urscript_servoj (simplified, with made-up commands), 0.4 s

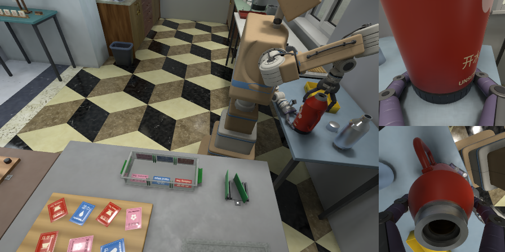R joints 125 1 -118 105 -55 26 36, 342 -77 958, 0 0 -100, -93 37 0, 99, tips 0 -60 146, 0 56 147. L joints -8 3 -33 91 -21 -3 85, 337 -71 792, 56 -80 -19, -82 -57 0, 99, tips 0 58 147, 0 -58 147. Torso joints 483. Base. Camera -146 -1025 1552, -13 69 -71, 97 25 6
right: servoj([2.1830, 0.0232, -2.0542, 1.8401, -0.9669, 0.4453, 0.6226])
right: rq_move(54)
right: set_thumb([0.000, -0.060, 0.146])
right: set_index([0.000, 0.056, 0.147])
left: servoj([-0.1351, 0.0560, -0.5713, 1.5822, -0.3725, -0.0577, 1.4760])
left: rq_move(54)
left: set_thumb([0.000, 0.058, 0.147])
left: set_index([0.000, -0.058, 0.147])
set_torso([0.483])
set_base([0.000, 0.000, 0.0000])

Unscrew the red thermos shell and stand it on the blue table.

right: servoj([2.2748, -0.0162, -2.1693, 1.8685, -0.8056, 0.4858, -0.2749])
right: rq_move(85)
right: set_thumb([0.000, -0.018, 0.143])
right: set_index([0.000, -0.004, 0.132])
left: servoj([-0.1340, 0.0542, -0.5729, 1.5821, -0.3702, -0.0610, 1.4721])
left: rq_move(85)
left: set_thumb([0.000, 0.017, 0.142])
left: set_index([0.000, 0.004, 0.133])
set_base([0.000, 0.000, -0.0001])
